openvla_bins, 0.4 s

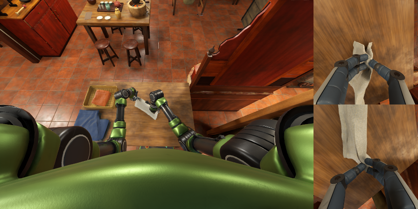R 0 37 917, 15 14 98, 46 -89 6, 0, tips 0 -9 145, 12 6 147, -12 6 146. L -198 -64 963, 8 28 96, 46 -86 21, 0, tips 0 13 144, 12 -2 145, -12 -3 145. Base. Head 0 66. Camera 1810, 0 -41 -91

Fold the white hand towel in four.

155 98 117 157 142 122 0 128 128 128 128 128 128 128 128 128 155 98 118 145 137 127 0 128 128 128 128 128 128 128 128 128 128 128 128 128 128
